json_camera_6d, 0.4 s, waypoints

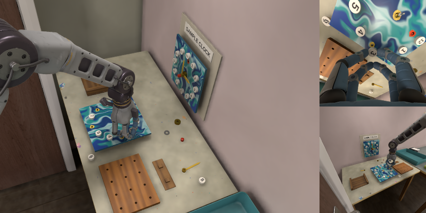R -117 94 1064, 3 71 70, 42 -64 64, 16, tips 18 -16 146, 18 17 146, -18 6 146, -18 -4 146. Base. Camera 1723, 7 -68 -73
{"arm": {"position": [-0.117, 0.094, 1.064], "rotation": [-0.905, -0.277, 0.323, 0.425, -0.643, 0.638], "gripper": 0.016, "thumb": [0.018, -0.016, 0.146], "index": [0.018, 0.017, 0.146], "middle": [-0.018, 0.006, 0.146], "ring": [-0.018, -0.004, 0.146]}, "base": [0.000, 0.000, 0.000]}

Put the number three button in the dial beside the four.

{"arm": {"position": [-0.121, 0.096, 1.066], "rotation": [-0.888, -0.298, 0.350, 0.458, -0.625, 0.631], "gripper": 0.002, "thumb": [0.018, -0.005, 0.142], "index": [0.018, 0.001, 0.140], "middle": [-0.018, -0.009, 0.138], "ring": [-0.018, 0.012, 0.138]}, "base": [0.000, 0.000, 0.000]}
